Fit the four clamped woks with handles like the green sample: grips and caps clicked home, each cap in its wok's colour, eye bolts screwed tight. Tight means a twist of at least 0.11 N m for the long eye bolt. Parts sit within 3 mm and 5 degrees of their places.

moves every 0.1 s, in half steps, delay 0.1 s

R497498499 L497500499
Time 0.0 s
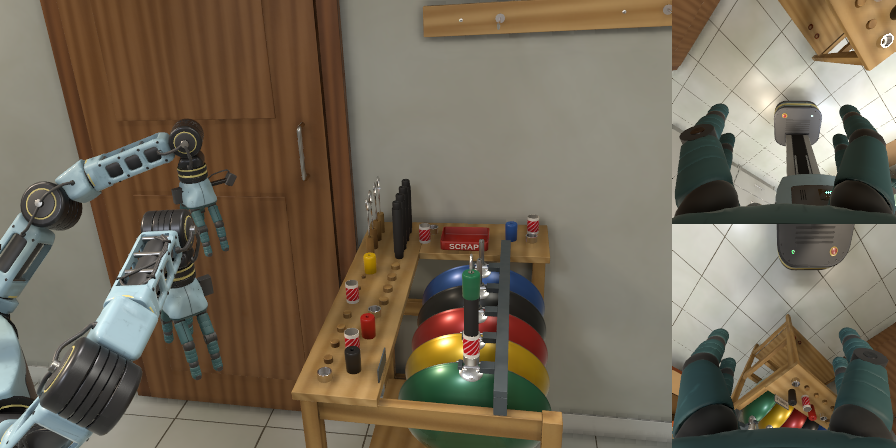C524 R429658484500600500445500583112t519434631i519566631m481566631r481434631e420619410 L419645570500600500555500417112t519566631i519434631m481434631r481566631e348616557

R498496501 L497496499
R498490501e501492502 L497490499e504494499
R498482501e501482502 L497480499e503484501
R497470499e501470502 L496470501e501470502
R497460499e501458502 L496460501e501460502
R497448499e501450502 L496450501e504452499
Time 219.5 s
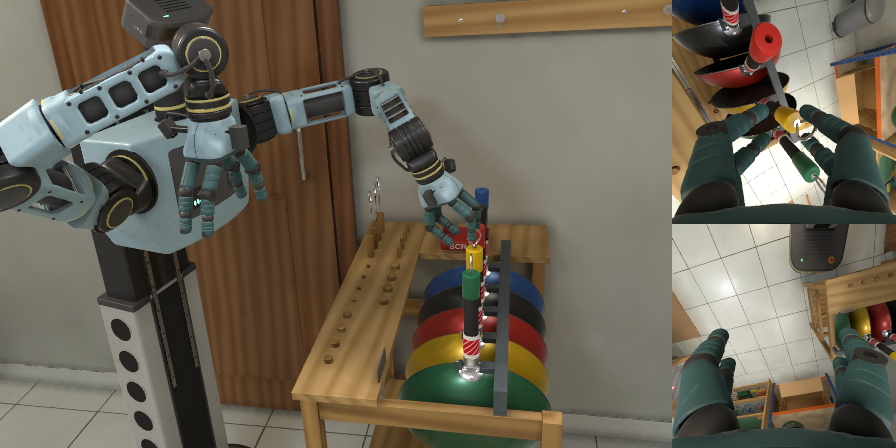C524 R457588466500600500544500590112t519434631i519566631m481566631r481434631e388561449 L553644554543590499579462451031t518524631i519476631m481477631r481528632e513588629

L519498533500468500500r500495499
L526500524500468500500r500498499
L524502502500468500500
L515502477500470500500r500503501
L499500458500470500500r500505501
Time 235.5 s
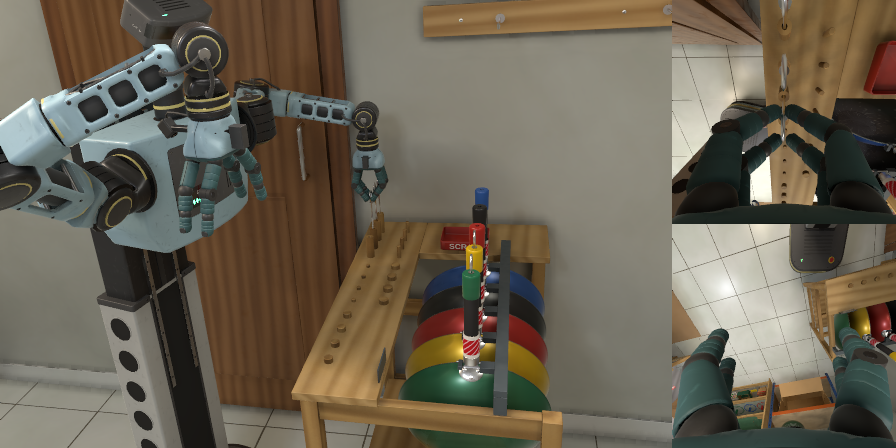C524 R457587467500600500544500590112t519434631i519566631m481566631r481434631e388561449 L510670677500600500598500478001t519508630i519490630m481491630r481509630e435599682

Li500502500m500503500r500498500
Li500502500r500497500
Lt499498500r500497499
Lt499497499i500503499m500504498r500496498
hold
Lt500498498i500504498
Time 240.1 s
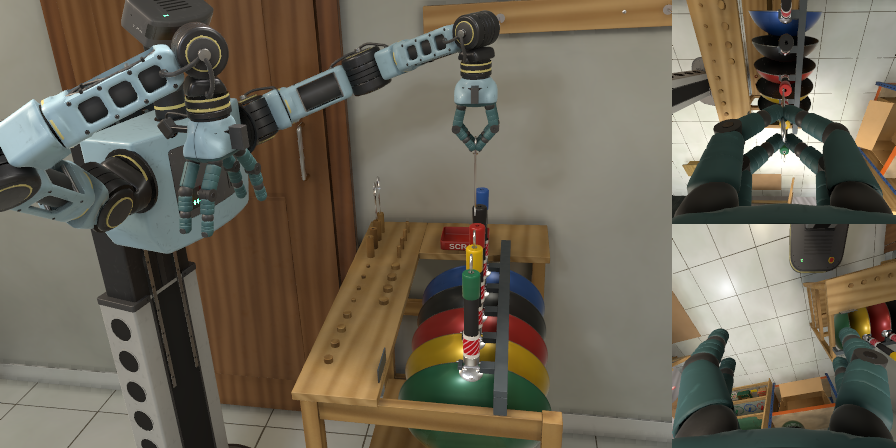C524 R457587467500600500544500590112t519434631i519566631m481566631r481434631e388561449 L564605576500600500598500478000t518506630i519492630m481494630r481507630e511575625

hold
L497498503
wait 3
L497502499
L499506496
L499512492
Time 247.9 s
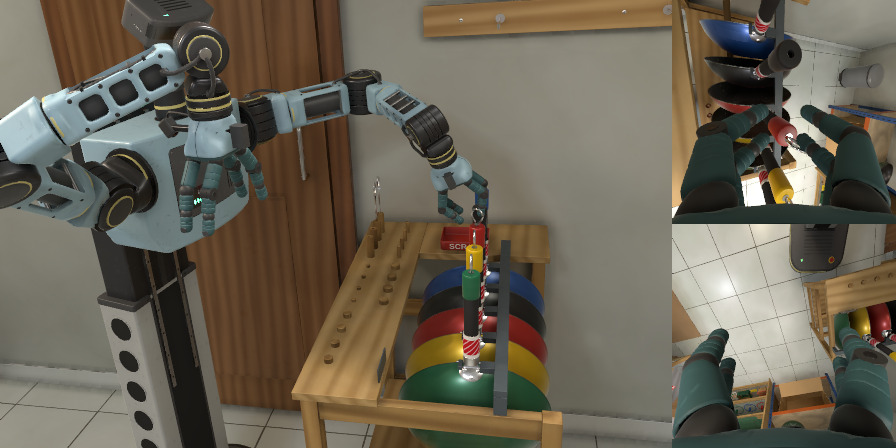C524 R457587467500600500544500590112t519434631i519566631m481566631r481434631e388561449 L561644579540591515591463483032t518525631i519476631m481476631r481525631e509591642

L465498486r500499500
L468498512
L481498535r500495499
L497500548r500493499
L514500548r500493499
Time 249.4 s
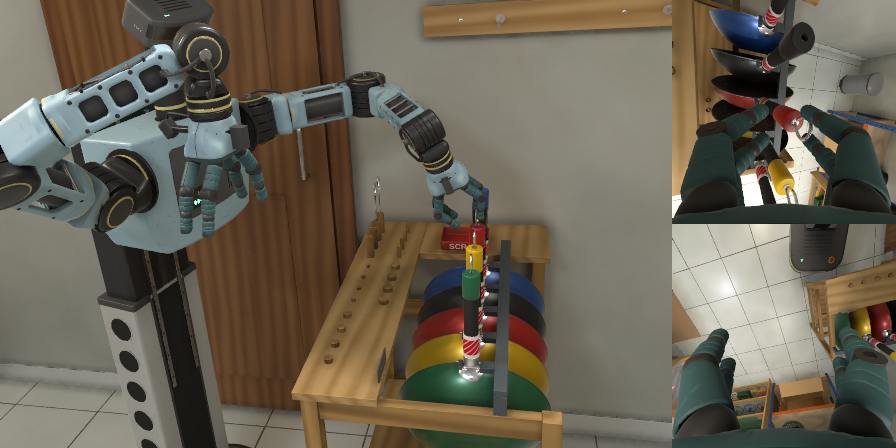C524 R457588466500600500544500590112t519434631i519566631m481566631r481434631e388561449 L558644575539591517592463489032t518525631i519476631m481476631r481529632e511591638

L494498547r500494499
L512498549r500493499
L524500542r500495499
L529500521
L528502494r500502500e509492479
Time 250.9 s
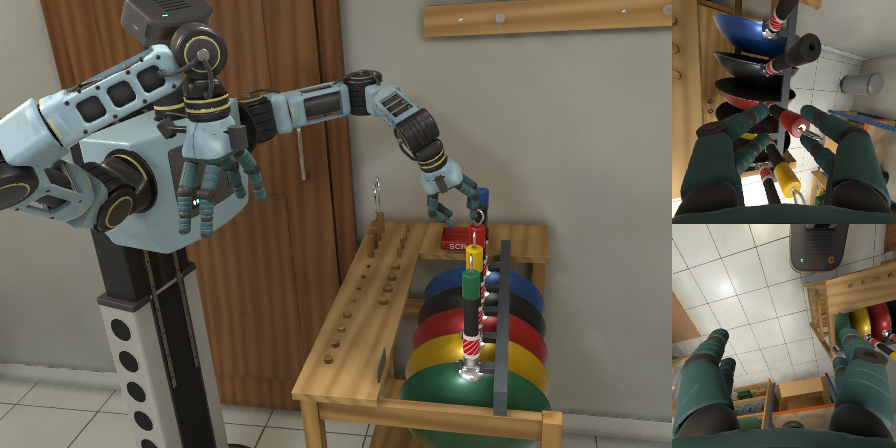C524 R456588466500600500545500590112t519434631i519566631m481566631r481434631e387561449 L556645579539591517592463488032t518525631i519476631m481476631r481524631e509591642

L530500523r500499500
L529502498r500502500
L518502474r500504501
L503500458r500506501
L493500458r500506501
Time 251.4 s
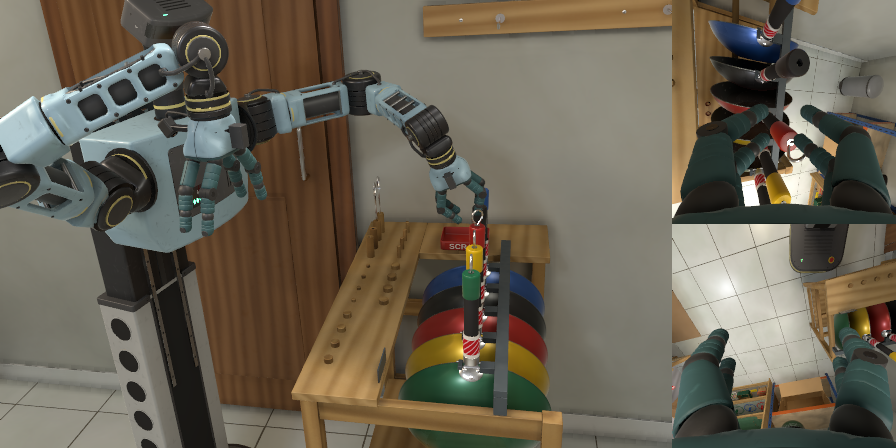C524 R457587467500600500544500590112t519434631i519566631m481566631r481434631e388560449 L561645582538591517592463489032t518525631i519476631m481476631r481520630e509591643

L485498465r500505501
L485498478
hold
Lr500495499
Lr500493498
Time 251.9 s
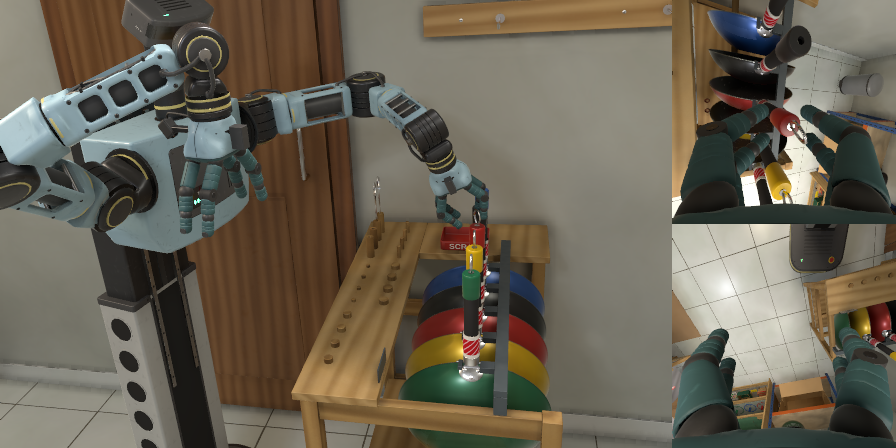C524 R457587467500600500544500590112t519434631i519566631m481566631r481434631e388561449 L560645576539591517592463489032t518525631i519476631m481476631r481531632e511591638

Lr500491498
Lr500490498
L500494496497494508500t500496500i500505500m500505500r500497499
L511486489489480521500r500498499
L518476487480460533500t500496500i500505500m500505500r500499499
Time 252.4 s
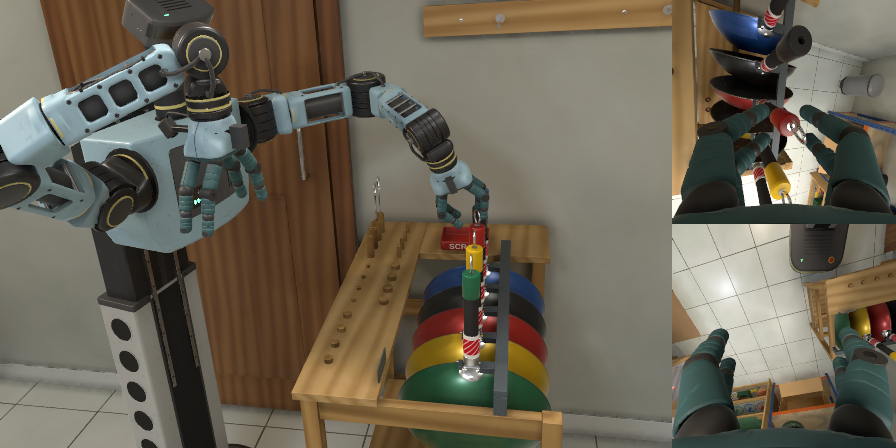C524 R457587467500600500544500590112t519434631i519566631m481566631r481434631e388561449 L560645576536592517593465491028t518523631i519478631m481478631r481530632e511591638

L523470487474440538500t500496500i500505500m500505500
L522472492467426538500t500496500i500505500m500505500
L518480497464418535500t500496500i500505500m500505500
L511488502468416527500t500496500i500505500m500505500
L503492503478414515500t500496500i500505500m500505500e499498498
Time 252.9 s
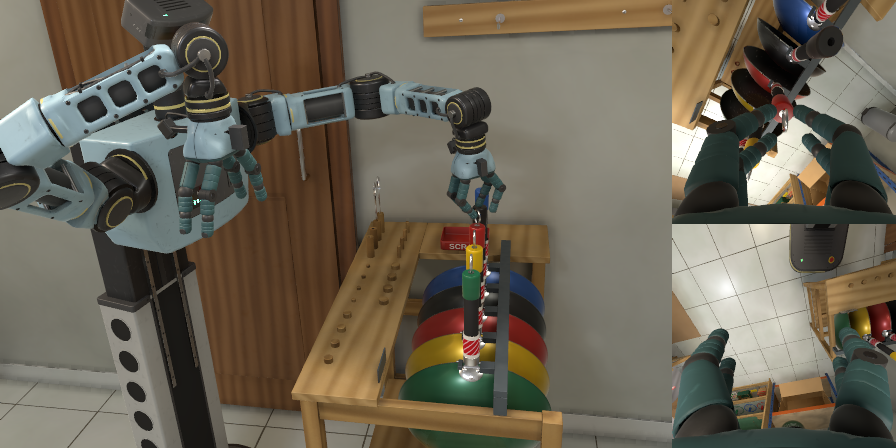C524 R457588467500600500544500590112t519434631i519566631m481566631r481434631e388561449 L564640574506600506592492539015t518516631i519485631m481485631r481529631e513591630

L499496503489414506500t500496500i500505500m500505500
L498498501496414501500t500496500i500505500m500505500
L498504501500414500500t500496500i500505500m500505500
L498512501499414498500t500496500i500505500m500505500
L499520503499428498500t500496500i500504500m500504500
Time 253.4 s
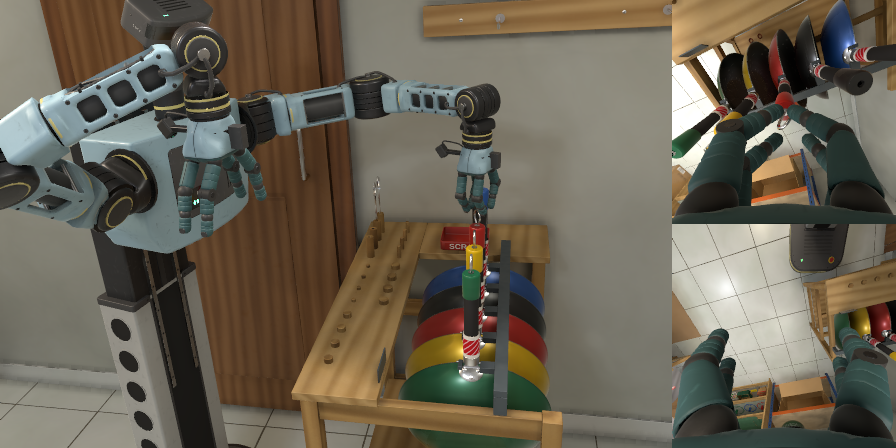C524 R457587467500600500544500590112t519434631i519566631m481566631r481434631e388561449 L564640574500600500553500585001t518510631i519493631m481492631r481529631e513591630

L499524503500454500500t500496500m500503500
L499522503500496500500t500496500
L498514501500540500500t500492496i500515493m500513493r500485497
L498506501500582500500t500497500i500502499m500501500r500496500
L496502501500618500500m500498501r500496500
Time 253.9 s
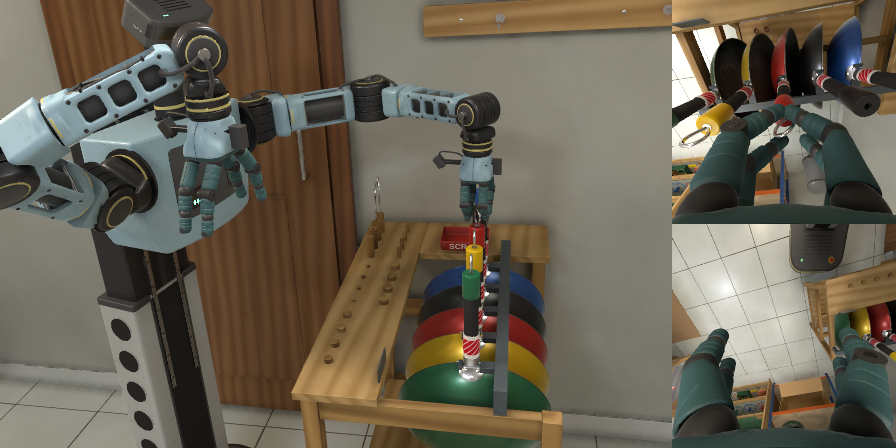C524 R457587467500600500544500590112t519434631i519566631m481566631r481434631e388561449 L564644574500600500542500591000t518506631i519495631m481501629r481523630e513592631

L496500501500640500500r500498501
L498500501500652500500
L498500501500656500500r500496501
L498500501500658500500r500496500
L498500501500648500500r500495500
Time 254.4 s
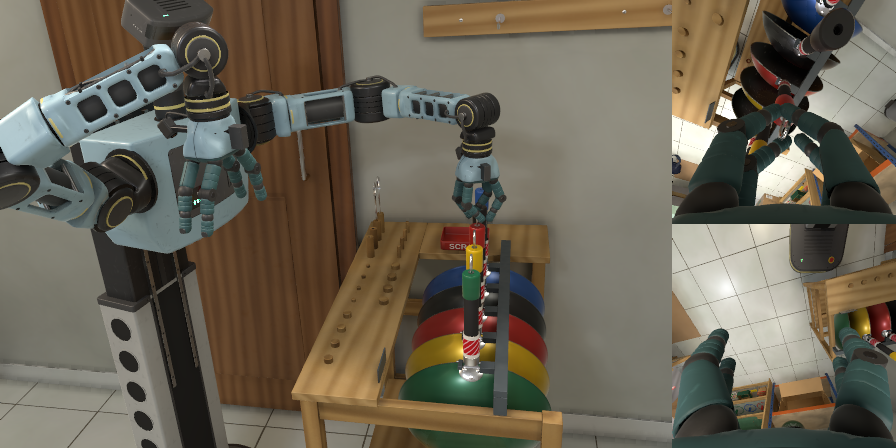C524 R457587467500600500544500590112t519434631i519566631m481566631r481434631e388561449 L564644574500600500599500515000t521501630i519490633m481503628r481519631e513593630

L498498501498630501500r500495500
L496496501497596499500
L494496502497558499500r500493499
Li500506497r500493499
Li500505498r500494500
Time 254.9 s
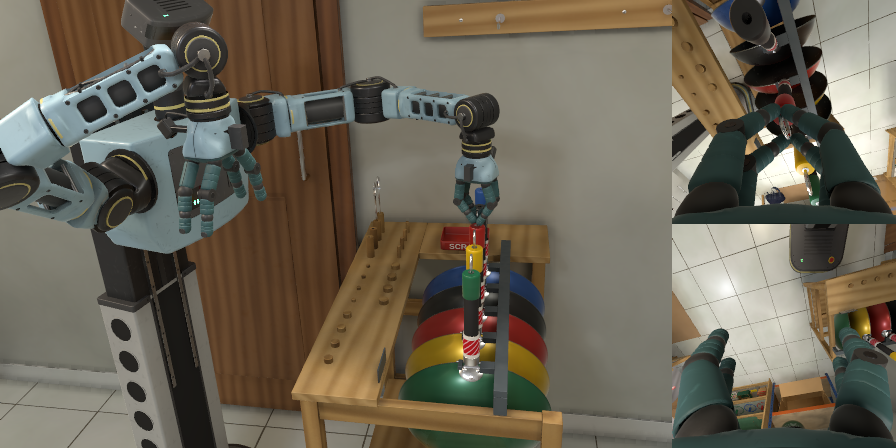C524 R456587467500600500544500590112t519434631i519566631m481566631r481434631e388561449 L564644574500600500583500445000t519504631i519490633m481499630r481515631e513594631

Lr500495500
Lt500486493i500524487m500519489r500479490
Lt500481488i500533479m500527481r500472482
L498496501t500491493i500523486m500516489r500481488
L497494499t500509500i500504495m500494499r500497496
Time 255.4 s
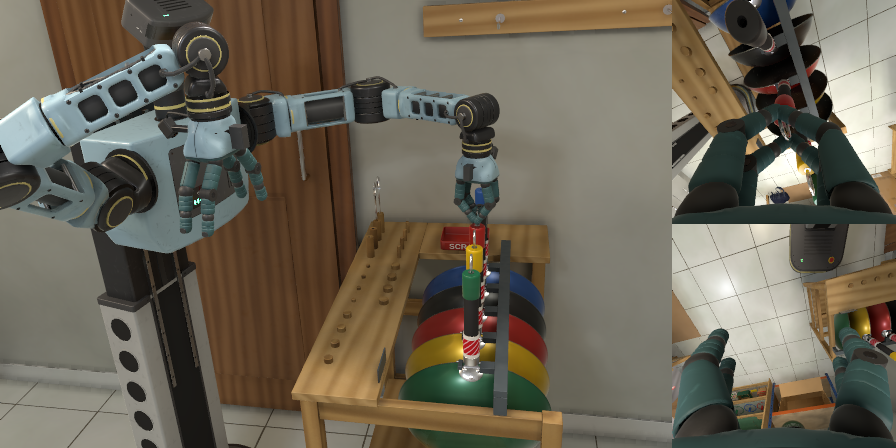C524 R457587467500600500544500590112t519434631i519566631m481566631r481434631e388561449 L564644574500600500582500443000t519499628i519491632m481502628r481510631e513594631

Lt500519503i500490499m500480503r500508500
L497494499t500519503i500488500m500480503r500509501
Li500488501m500484503r500510502
L498494501i500494500r500505501
L499474503i500498500e502482493
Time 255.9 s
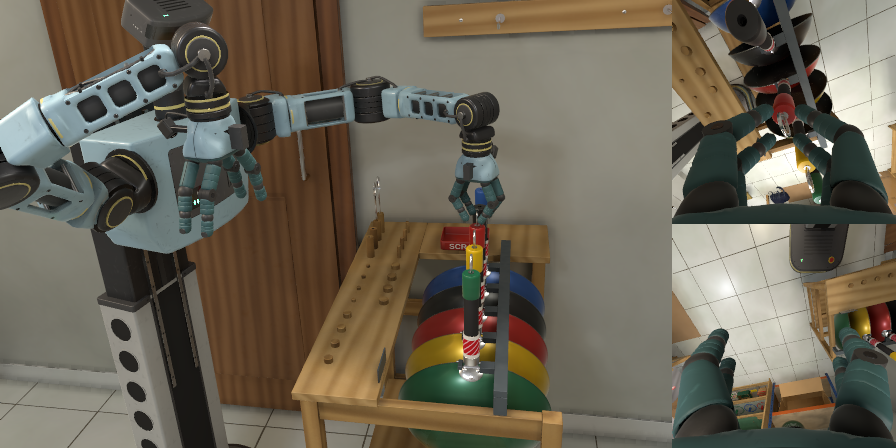C524 R457587467500600500544500590112t519434631i519566631m481566631r481434631e388561449 L564644573500600500582500443023t519519631i519480631m481482631r481519631e513593631

L498450505i500501500
L491438516500498500500i500501500
L484442532
L470468563501494502500
L458494593501490502500
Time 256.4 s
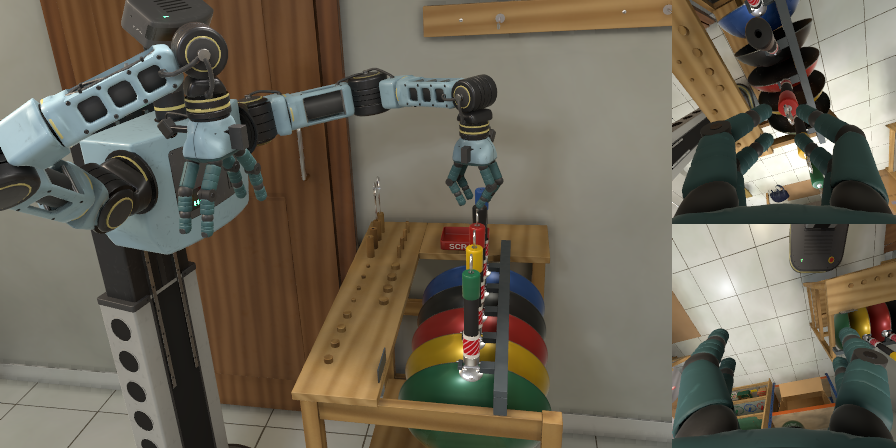C524 R457588467500600500544500590112t519434631i519566631m481566631r481434631e388561449 L563634576501600500583499444024t519520631i519480631m481480631r481520631e512589633

L444516624501488502500
L435528644500486500500
L429532657500486500500
L426532661501486502500
L426532661501486502500
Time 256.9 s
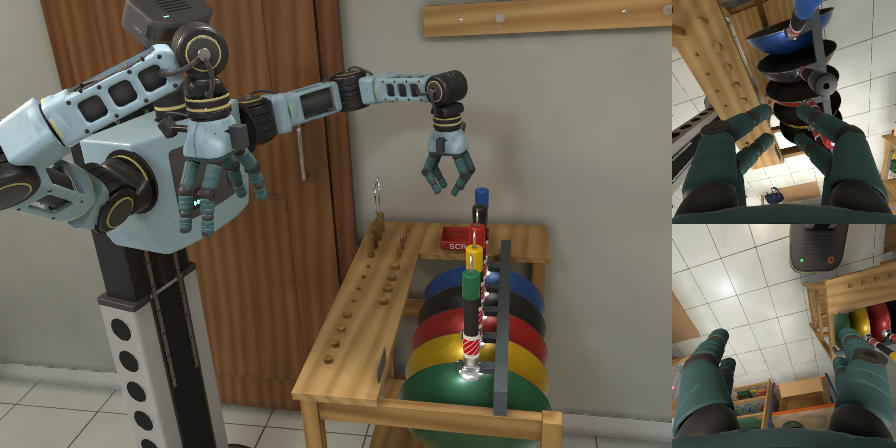C524 R457587467500600500544500590112t519434631i519566631m481566631r481434631e388561449 L552638603501600499587499451024t519520631i519480631m481480631r481520631e501592655

L427532658501484502500
L427532658501484502500
L425530659501484502500
L425530659501486502500
Re502498499 L426530661503486501500e371508543
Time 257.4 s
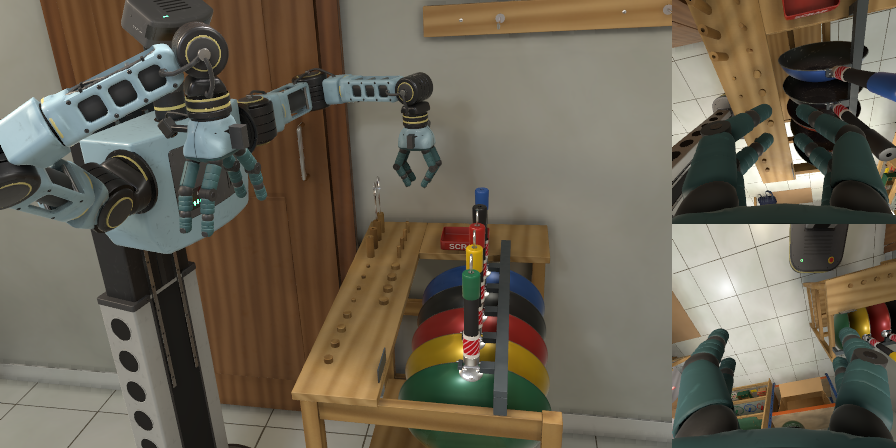C524 R457587467500600500544500590112t519434631i519566631m481566631r481434631e388561449 L538644635501600499592499461024t519520631i519480631m481480631r481520631e476595676

L426532661503486501500e376508530
L427532658503484501500e385508518
L427532658501484502500e390508509
L427530656501486502500e403504503
L431528646503486501500e420502498
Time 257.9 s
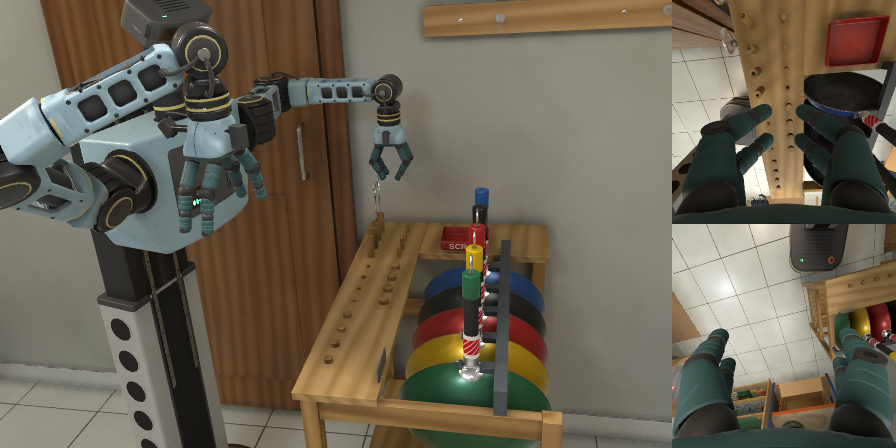C524 R457587467500600500544500590112t519434631i519566631m481566631r481434631e388561449 L523651667500600499596499471024t519520631i519480631m481480631r481520631e450597682

L438526630503488501500e438504496
L454518599503490501500
L468512568
L482506537
L491502516502498499500
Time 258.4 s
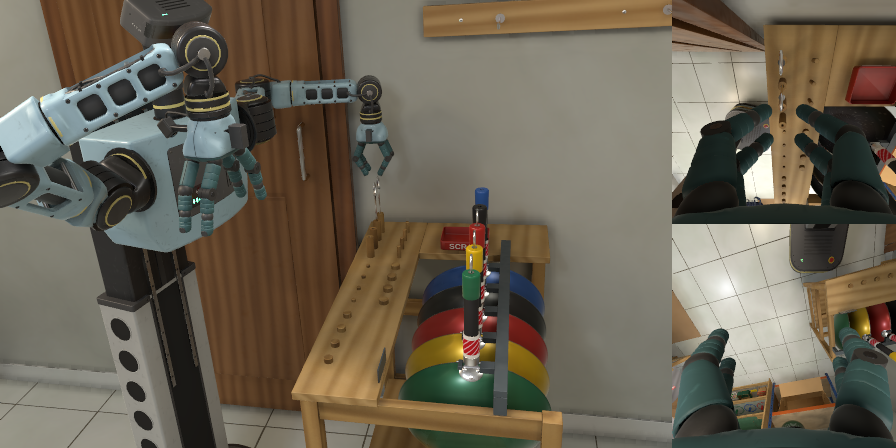C524 R457587467500600500544500590112t519434631i519566631m481566631r481434631e388560449 L513656690500600499597500478024t519520631i519480631m481480631r481520631e438598682

hold
hold
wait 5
L499498496
hold
hold
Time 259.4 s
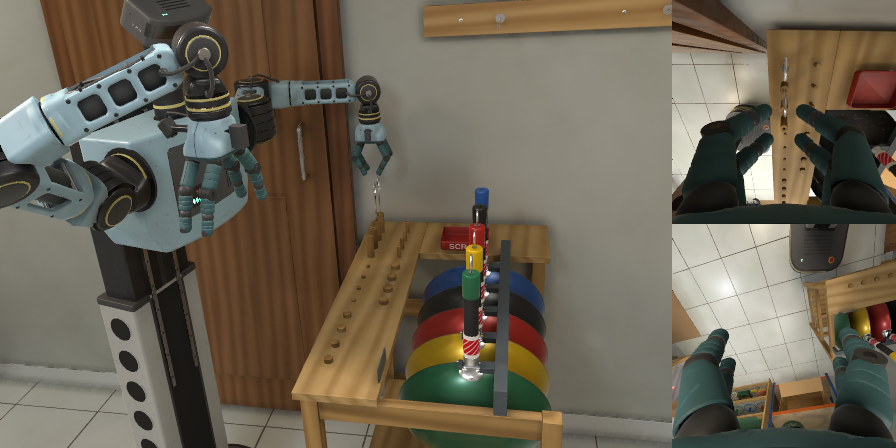C524 R457587467500600500544500590112t519434631i519566631m481566631r481434631e388560449 L513656691500600500598500478024t519520631i519480631m481480631r481520631e437597682

hold
hold
L498512501t500496500i500505500m500505500r500495500
L498530501
L500554500t500498500i500502500m500502500r500498500
L500570500t500497499i500505498m500505498r500494498e509510501
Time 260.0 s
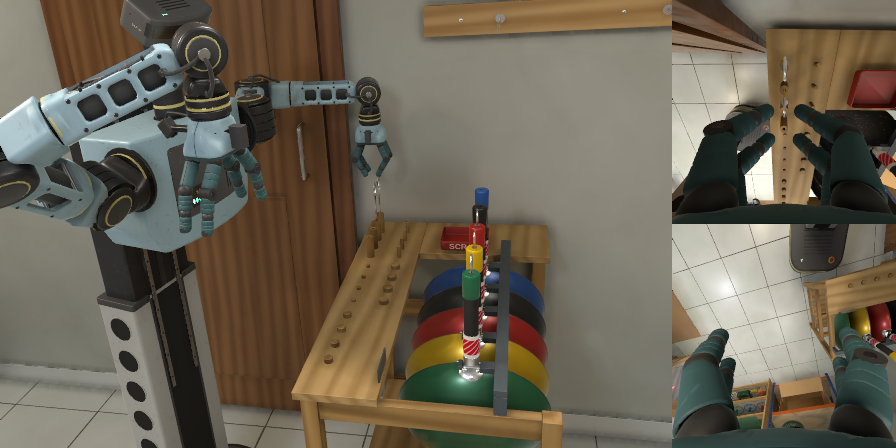C524 R457587467500600500544500590112t519434631i519566631m481566631r481434631e388560449 L513657691500600500598500478018t519517631i519483631m481483631r481517631e437598682

L500566500t500501500i500501500m500501500r500499500e509510501
L497550499t500497500i500505499m500505499r500495499e506514500
L497528499t500496499i500507498m500507498r500493498e502510499
Lt500495499e500504500
Lt500501501i500497501m500496501r500503501
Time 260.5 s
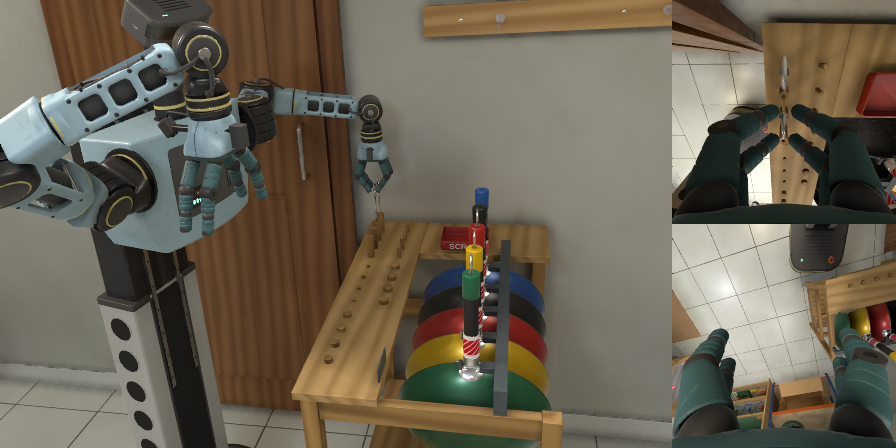C524 R457587467500600500544500590112t519434631i519566631m481566631r481434631e388560449 L513669691500600500598500478010t519514630i519488630m481488630r481512630e438600682

Lm500494502r500506502
hold
hold
Lt500497500i500502500m500502500r500498500
Li500502500
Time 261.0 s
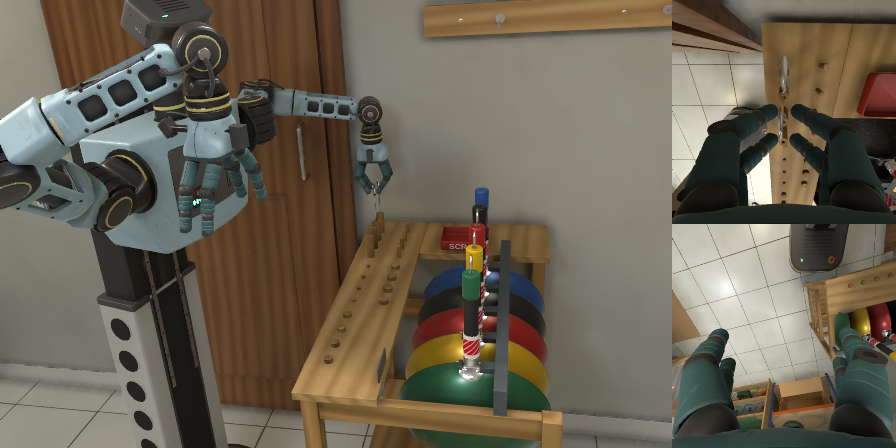C524 R457587467500600500544500590112t519434631i519566631m481566631r481434631e388561449 L513670691500600500598500478013t519515631i519486631m481485631r481514631e438600682

Lt500497500i500502500
Lt500496500i500502500m500502500r500497500
Li500502500m500503500
Lt500496499i500503500r500497500
Lt500496498i500503499m500503499r500497499
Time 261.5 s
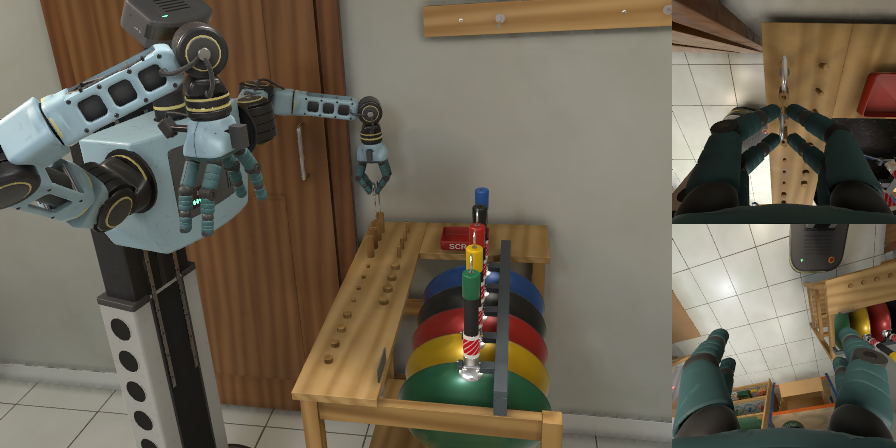C524 R457587467500600500544500590112t519434631i519566631m481566631r481434631e388561449 L513670691500600500598500478005t519509631i519489631m481489631r481511631e438600682

Lt500497499i500503499m500503499r500496499
Li500503499m500503499
Lm500503499r500497499
Li500503499r500496498
Lt500498499m500503499
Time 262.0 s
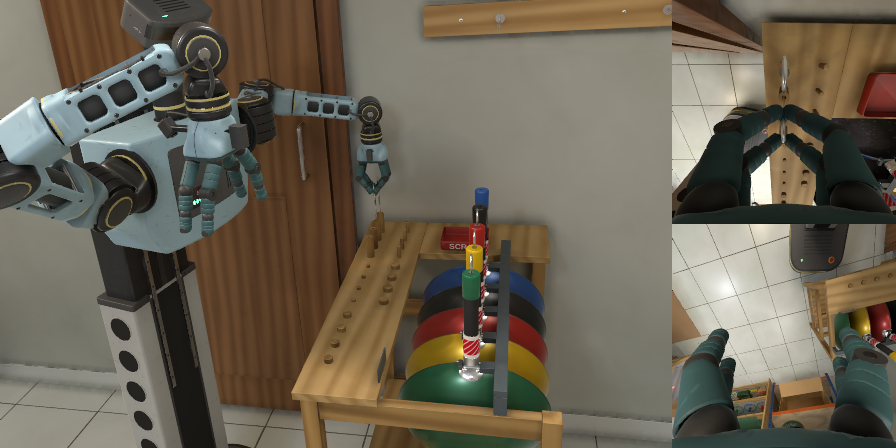C524 R457587467500600500544500590112t519434631i519566631m481566631r481434631e388561449 L513670691500600500598500478000t519506630i519492630m481492630r481508630e438600682

hold
Lt499497499
Lt500499500i500501500m500502500r500498500
Lt500501500i500501500m500499500r500501500
L497498499t500503500i500498500m500498500r500502500
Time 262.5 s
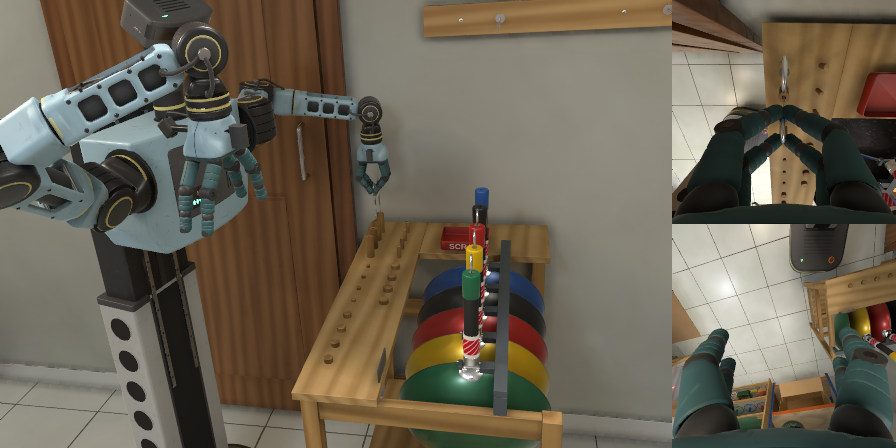C524 R457587467500600500544500590112t519434631i519566631m481566631r481434631e388561449 L513670691500600500598500478000t518505630i519492630m481492630r481507630e438600682

Lt500505500i500496500m500496500r500504500
L497498497t500505500i500495500m500495500r500505500
Lt500505500m500497500
Lt500504501i500497501m500498501r500503501
Lt500503501i500498501m500498501r500502501
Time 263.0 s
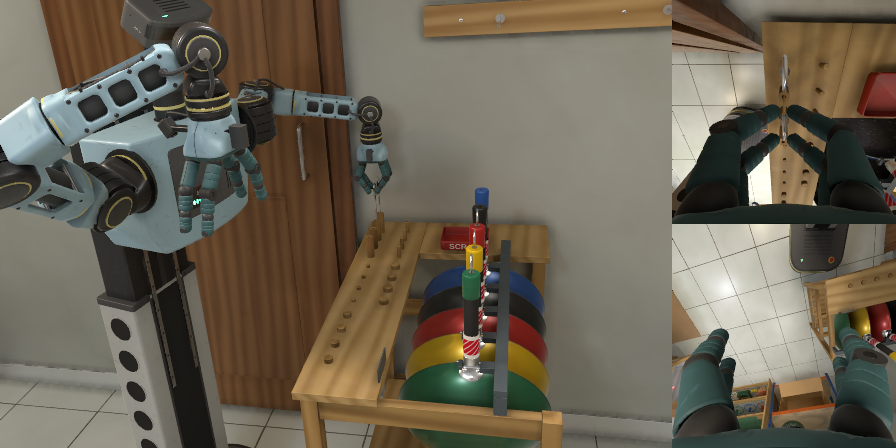C524 R457587467500600500544500590112t519434631i519566631m481566631r481434631e388561449 L513670690500600500598500478007t519511630i519488630m481487630r481512630e438600682

Lt500502501i500498501r500502501
hold
Lt500501500
Lr500501500
Lt500497500i500502500m500502500r500498500
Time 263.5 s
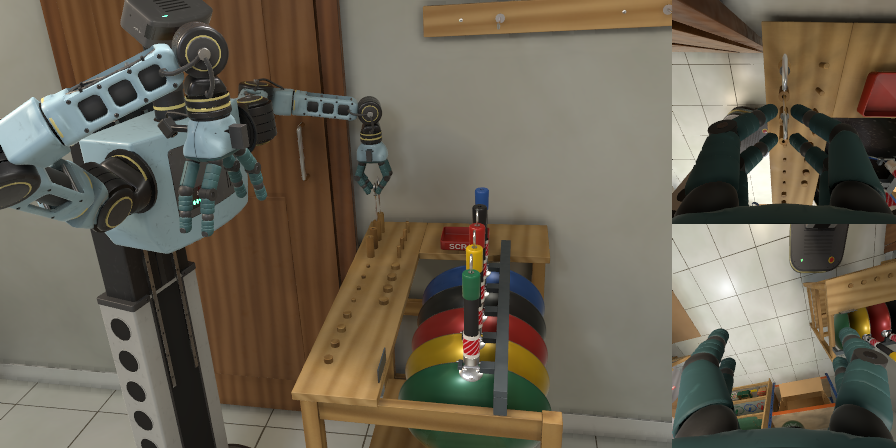C524 R457587467500600500544500590112t519434631i519566631m481566631r481434631e388561449 L513670690500600500598500478013t519514631i519486631m481485631r481514631e438599682

Lt500498500i500503499m500503499
Lt500497500
Lt500497500i500503499m500503499r500497499
Lt500497500r500497499
Lt500496500i500502500m500502500
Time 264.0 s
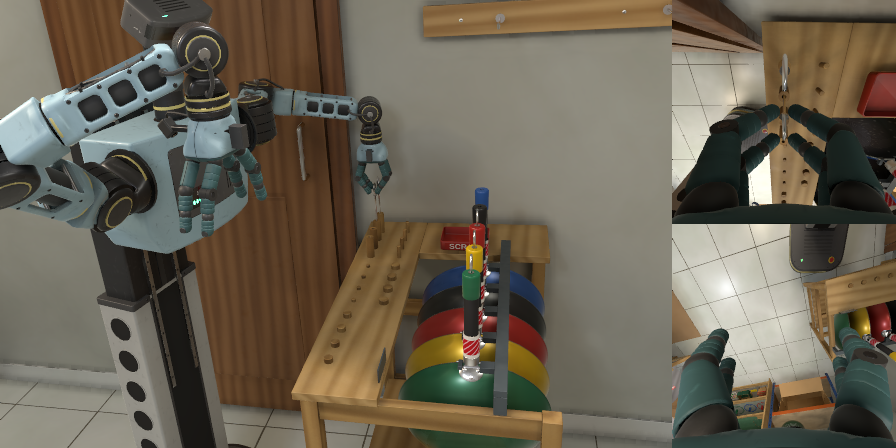C524 R457587467500600500544500590112t519434631i519566631m481566631r481434631e388561449 L513670690500600500598500478007t519511631i519488630m481488630r481512631e438599682

Lt500496499i500502500m500502500r500497500
Lt500496499i500502500m500502500
Li500503499m500503499r500497499
Lr500497499
Li500503499m500503499r500497499
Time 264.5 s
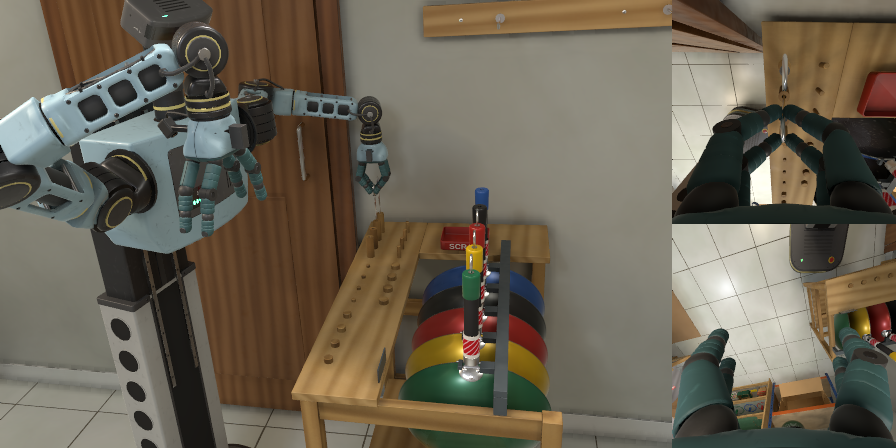C524 R457587467500600500544500590112t519434631i519566631m481566631r481434631e388561449 L513670690500600500598500478000t519506630i519491630m481491630r481508630e438599682

Lt500499499
Lt500498499r500497499
Lm500502500
Lt500498499r500496499
Lt500498499i500502500
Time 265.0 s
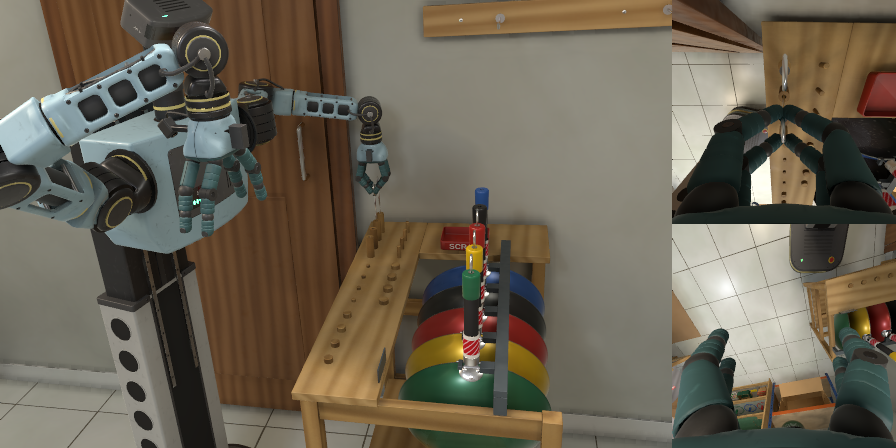C524 R457587467500600500544500590112t519434631i519566631m481566631r481434631e388561449 L513670690500600500598500478000t519505630i519492630m481492630r481507630e438600682

L497498499m500503499
L497488499
L497470499
L499438498
L499402498e491490499
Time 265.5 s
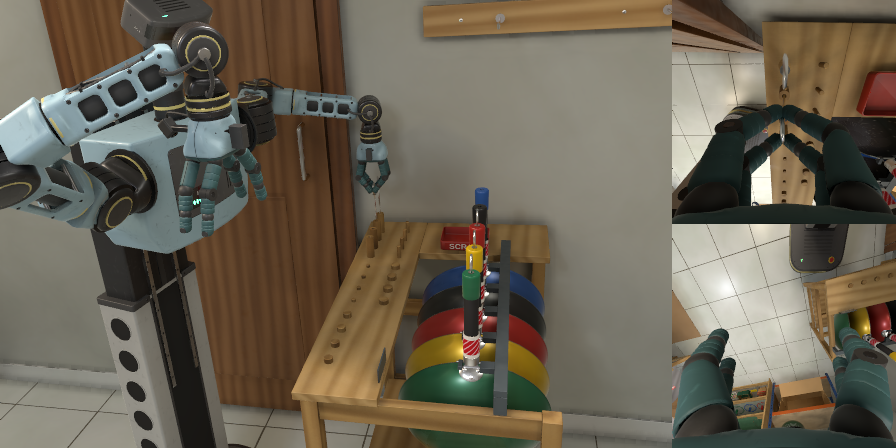C524 R457587467500600500544500590112t519434631i519566631m481566631r481434631e388561449 L513668690500600500598500478000t519505629i519492630m481492630r481506630e438599682

L500384494
L501388487
L510412464
L520442435
L533462400e540498504
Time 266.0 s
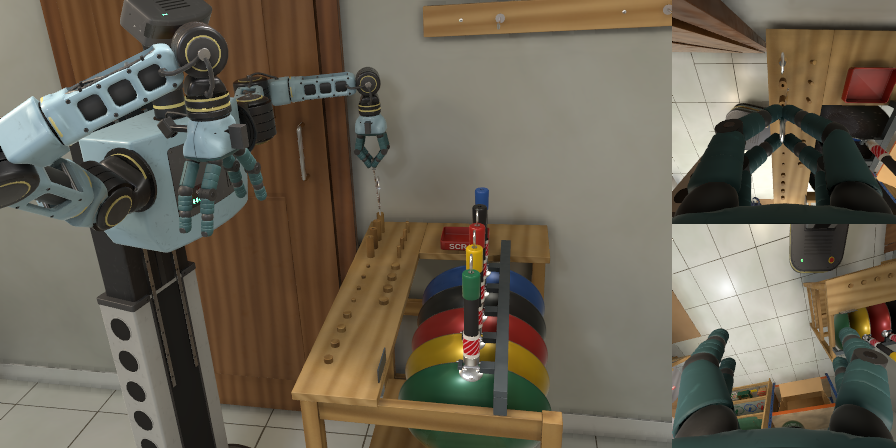C524 R457587467500600500544500590112t519434631i519566631m481566631r481434631e388560449 L513648688501600500598500478000t519505629i519492630m481492630r481506630e437596682

L543472370e557500504
L550474350e578500503
L551474340e594496499
L553474335e606496492
L553474335e620496483
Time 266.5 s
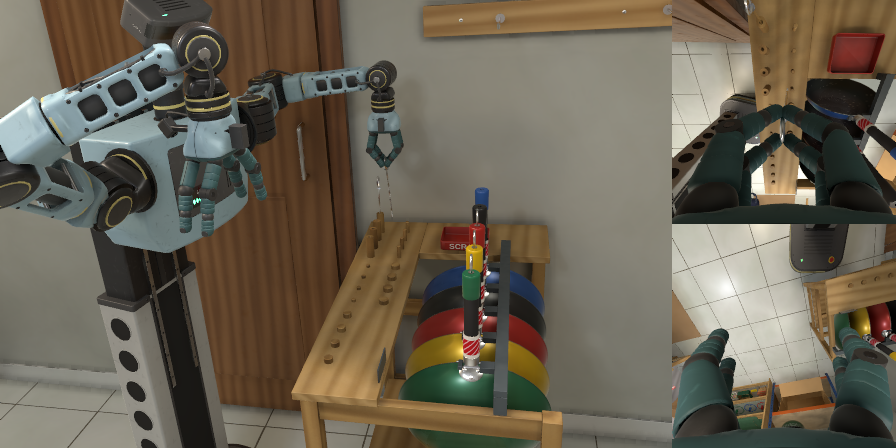C524 R457587467500600500544500590112t519434631i519566631m481566631r481434631e388561449 L522642663500600501598500478000t519505629i519492630m481492630r481506630e449595682

L553472335
L553470335
L556462342
L563450354
L570428375
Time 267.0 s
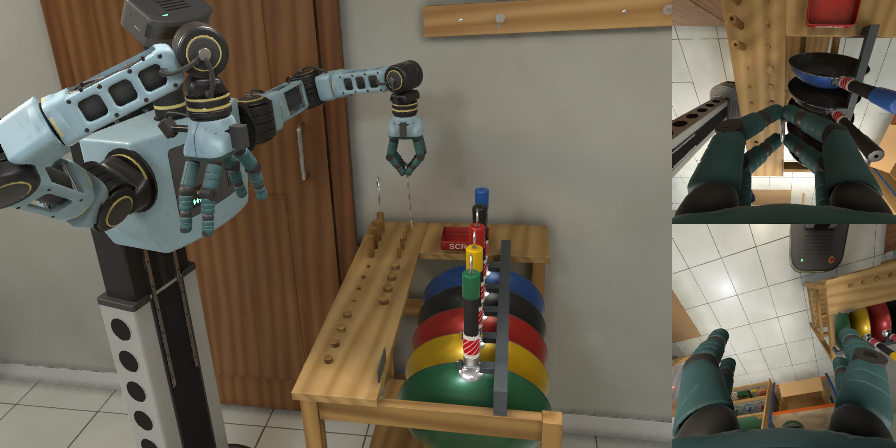C524 R457587467500600500544500590112t519434631i519566631m481566631r481434631e388561449 L534636630500600501598501478000t519505629i519492630m481492630r481506630e475594676

L579404397
L581388420
L579380438
L579390449e570448403
L581412459e556442406
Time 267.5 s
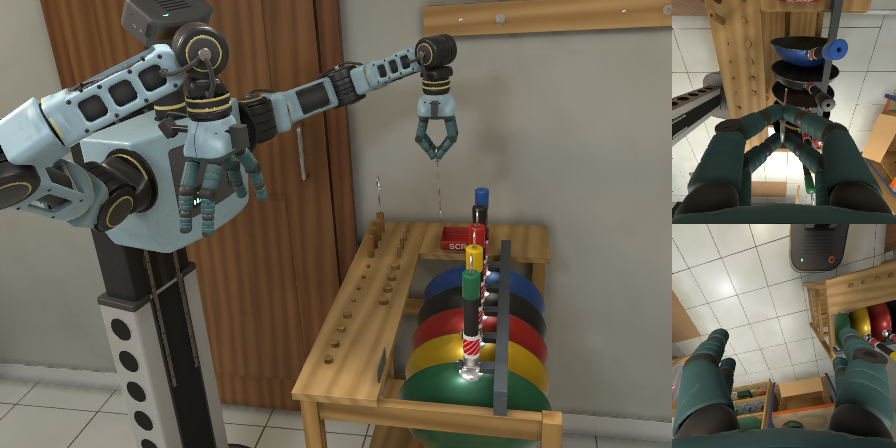C524 R457587467500600500544500590112t519434631i519566631m481566631r481434631e388561449 L550617609499600500598501478000t519505629i519492630m481492630r481506630e499590658

L583440466e541438412
L585466476e534450414
L571484484
L545494494
hold
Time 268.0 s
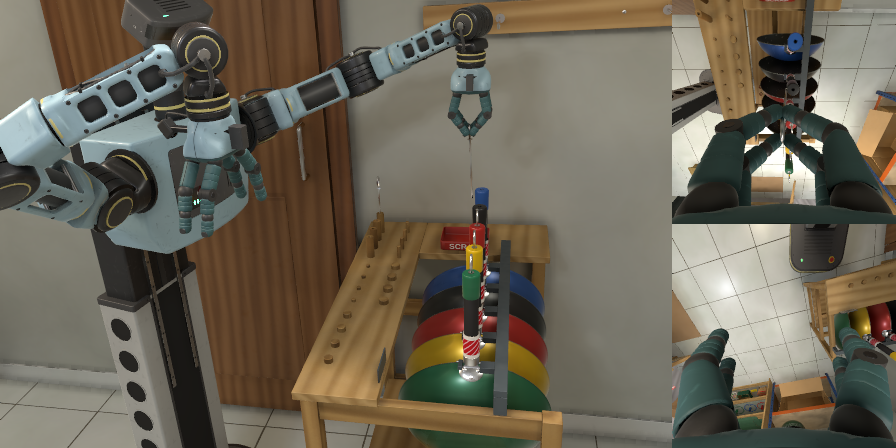C524 R457588467500600500544500590112t519434631i519566631m481566631r481434631e388561449 L567605601499600500598501478000t519505629i519492630m481492630r481506630e508579640

hold
hold
hold
hold
hold
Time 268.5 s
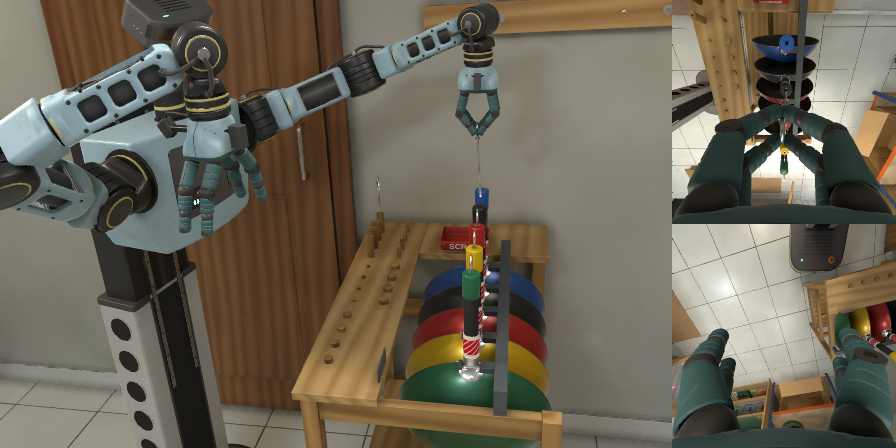C524 R457587467500600500544500590112t519434631i519566631m481566631r481434631e388561449 L570605601500600500598500478000t519505629i519492630m481492630r481506630e509579638

L497502499
L494506496
L491512493
L490518491
L492518490
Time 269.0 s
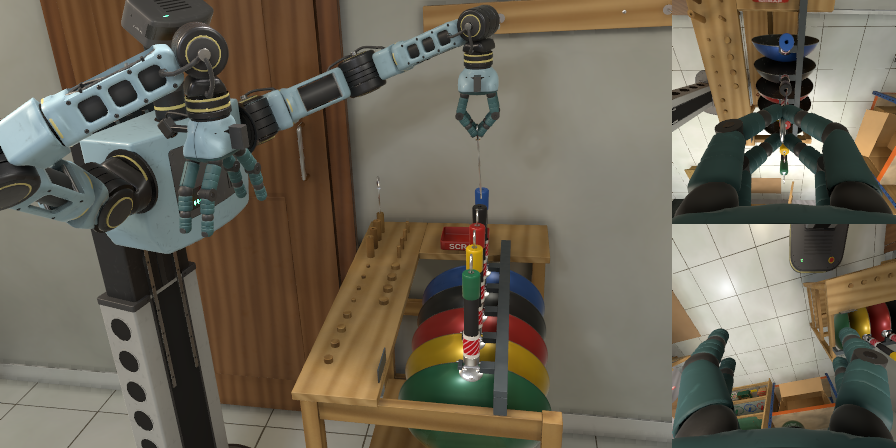C524 R457587467500600500544500590112t519434631i519566631m481566631r481434631e388561449 L569606601500600500598500478000t519505629i519492630m481492630r481506630e509579638

L493514492
L494510496
L496508500
L496508501
L498508501
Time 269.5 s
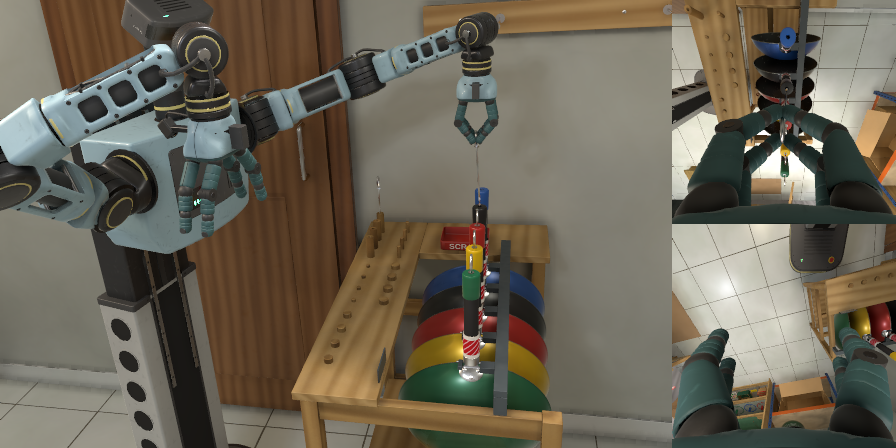C524 R457587467500600500544500590112t519434631i519566631m481566631r481434631e388561449 L569609599500600500598500478000t519505629i519492630m481492630r481506630e509581639

L498506501
hold
hold
L496500501
hold
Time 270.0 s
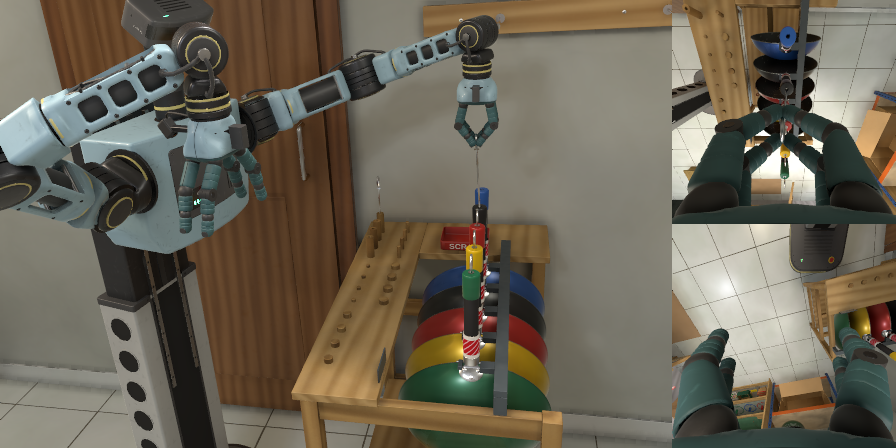C524 R457587467500600500544500590112t519434631i519566631m481566631r481434631e388561449 L569611599500600500598500478000t519505629i519492630m481492630r481506630e508581640

hold
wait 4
L496498501
hold
hold
hold
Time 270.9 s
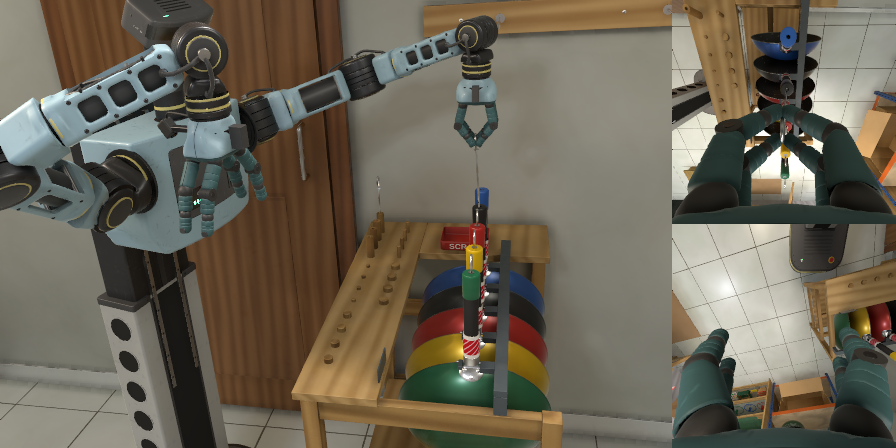C524 R457587467500600500544500590112t519434631i519566631m481566631r481434631e388561449 L568611599500600500598500478000t519505629i519492630m481492630r481506630e508581640

L501504502
L505512502499500503500
L510524505498500505500
L515534505498500507500
L513542506498500507500
L510546503
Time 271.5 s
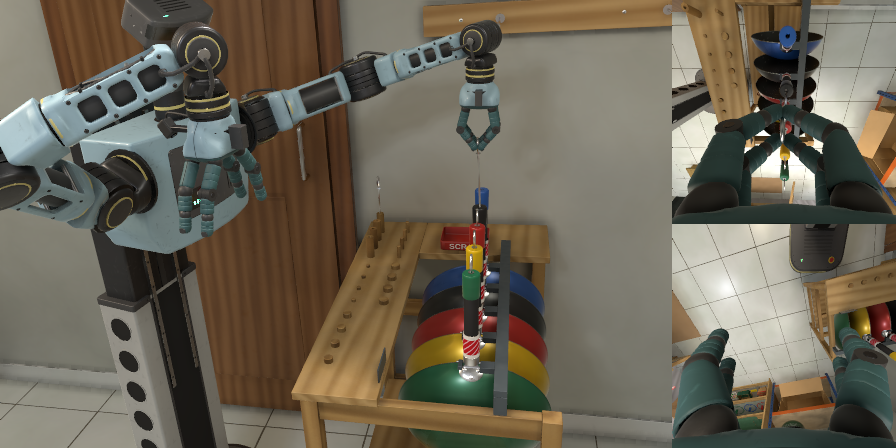C524 R457587467500600500544500590112t519434631i519566631m481566631r481434631e388561449 L570614600497600499598502478000t519505629i519492630m481492630r481506630e509582639

L501564502
L496582501
L492600501
L491606499
L493594498
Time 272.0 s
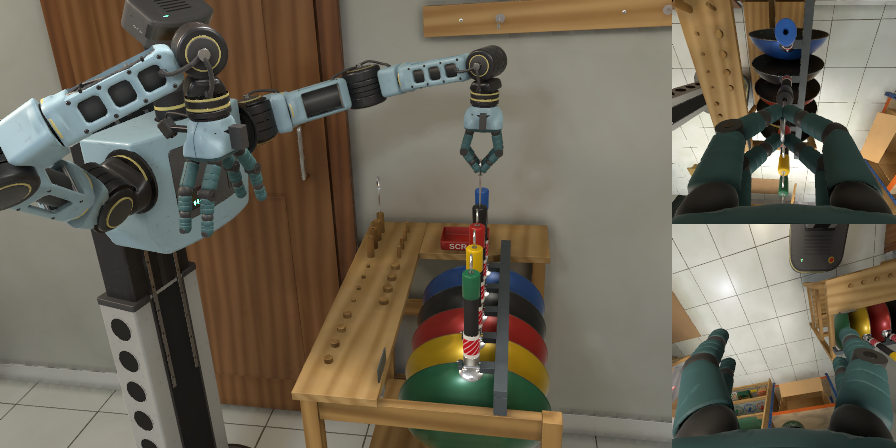C524 R457587467500600500544500590112t519434631i519566631m481566631r481434631e388561449 L571628600495600499597504478000t519505629i519492630m481492630r481506630e509588640

L494574500
L496548500
L496530500
hold
hold
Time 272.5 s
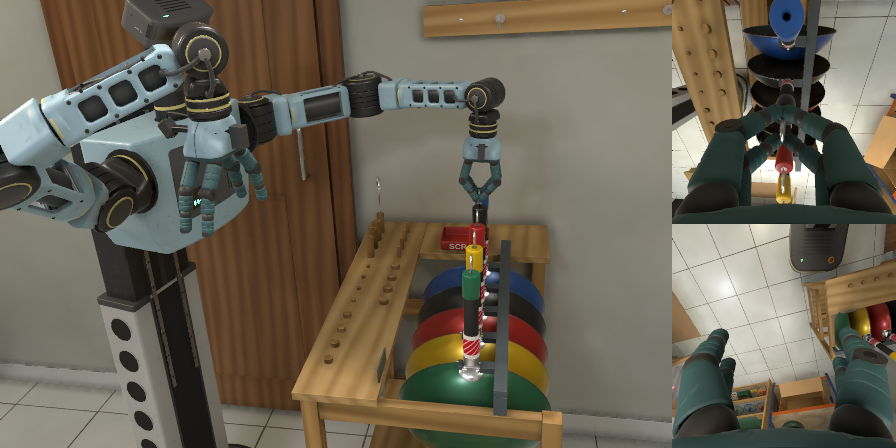C524 R457587467500600500544500590112t519434631i519566631m481566631r481434631e388561449 L571643600495600499597504478000t519505629i519492630m481492630r481507630e509593643

Lt500501501i500503498m500504498r500498499
Lt499502501i500504498
Lt499502501
Lt499501501
L498500501499514498500t500496498i500503499m500505498r500494497
L497500497502538493500t500490495i500512495m500513494r500485493
L497500497501566491500t500486492i500519490m500520489r500478488
